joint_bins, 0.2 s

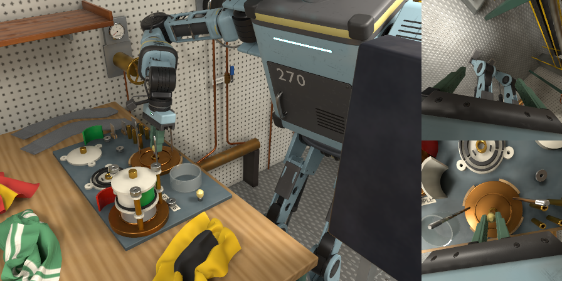R joints 88 71 -85 129 62 -76 68, 398 -318 869, 20 -2 -98, -13 -99 0, 18. L joints -25 8 3 137 -156 84 -155, 153 222 708, 8 -29 -95, 37 -88 30, 110. Torso joints 448. Base. Camera 976 542 1487, -59 -63 -51, -72 69 -3

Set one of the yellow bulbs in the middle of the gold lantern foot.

127 127 127 126 127 127 127 33 128 128 128 128 128 128 128 255 128 128 128 128
